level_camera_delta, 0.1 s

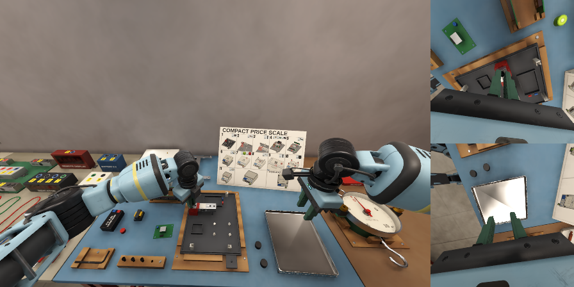R 276 416 262, -1 100 0, 2 0 100, 33. L -96 522 357, 0 100 0, 62 0 79, 8. Base. Camera 601, 0 55 84, 100 0 0

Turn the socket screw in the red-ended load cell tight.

R500500500500500500499 L500500500500556500492 B500500500
